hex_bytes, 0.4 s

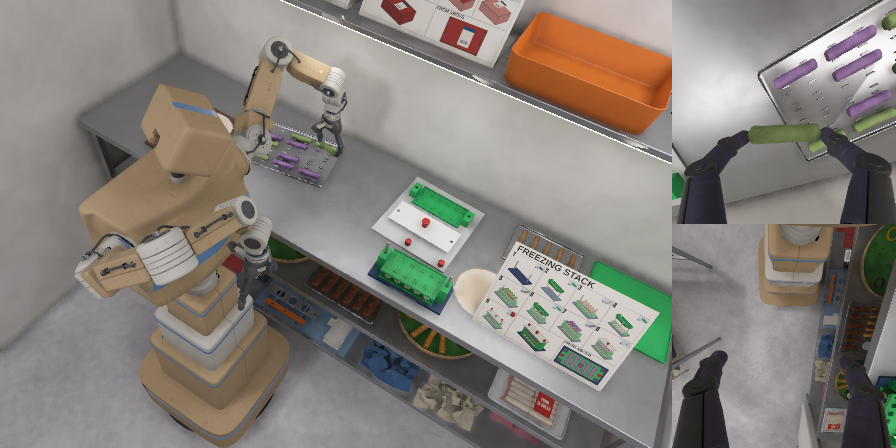R -102 1172 710, 0 100 0, 52 0 85, 126, tips 0 -74 146, 0 74 147. L 91 1279 1389, 1 100 1, -67 0 74, 79, tips 0 49 146, 0 -47 147. Base. Camera 1414, 7 78 62, 100 -9 0

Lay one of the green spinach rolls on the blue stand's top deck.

7FA80180280080080000080080080080080080087A2C37447FF811D398188007F3800800814802800800800
